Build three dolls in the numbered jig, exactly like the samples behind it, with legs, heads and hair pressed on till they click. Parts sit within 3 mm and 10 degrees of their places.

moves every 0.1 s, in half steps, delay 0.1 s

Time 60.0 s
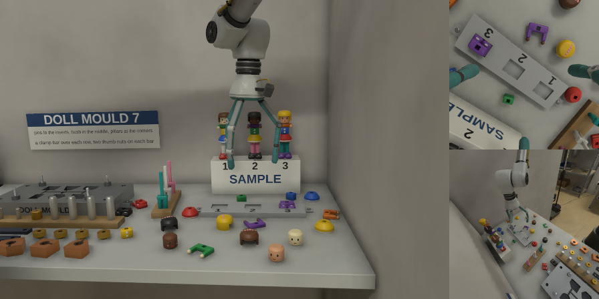C510 R507545476494600500400494495133t500427700i563536700m437536700e532422400

R344492506501486497500
R343508505501486497500
R343522505501486497500
R347542505501484497500e461580585
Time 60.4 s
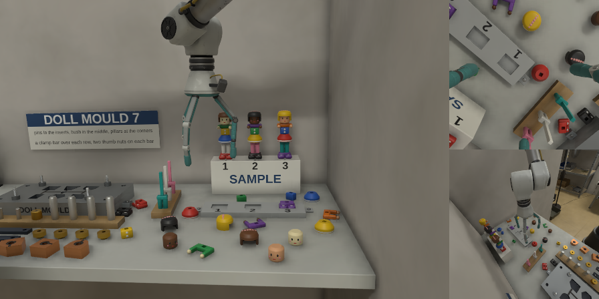C510 R478543477497600500401497486135t500426700i564537700m436537700e528433412

R359562505501484497500
R390586505501486497500
R424604501501490497500
R461600498
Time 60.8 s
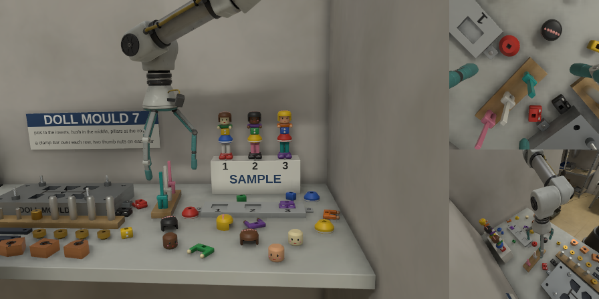C510 R458552478499600500403499478135t500426700i564537700m436537700e522444423

R482580496
R495546496
R498520496500500500500
hold
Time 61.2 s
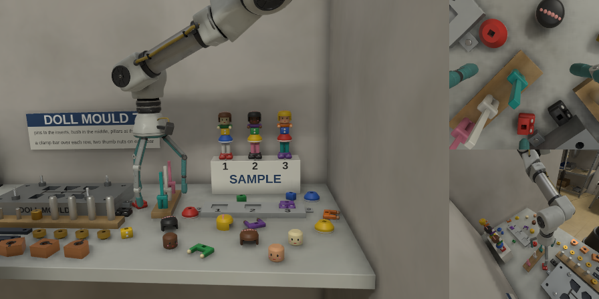C510 R453567478500600500403500475135t500426700i564537700m436537700e517453428

hold
hold
R499498498
hold
hold
R499498498
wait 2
